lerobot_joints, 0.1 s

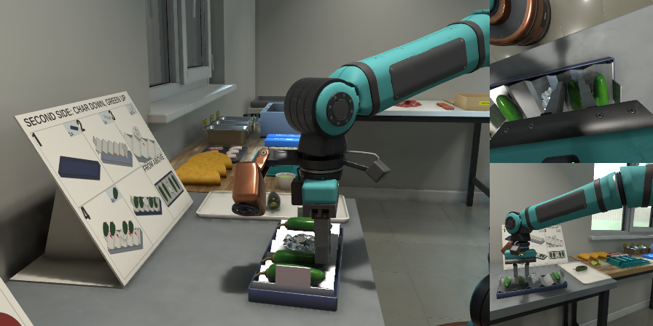R joints -28 -2 107 2 77 43, 552 268 53, -5 1 -100, 27 96 0, 27. Camera 699 957 359, -4 -97 -23, -100 4 -1
{"j1.pos": -27.9, "j2.pos": -2.1, "j3.pos": 107.1, "j4.pos": 1.9, "j5.pos": 76.9, "j6.pos": 42.8, "grip.pos": 24}

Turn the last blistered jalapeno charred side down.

{"j1.pos": -27.5, "j2.pos": -2.5, "j3.pos": 105.3, "j4.pos": 1.9, "j5.pos": 79.1, "j6.pos": 43.1, "grip.pos": 24}
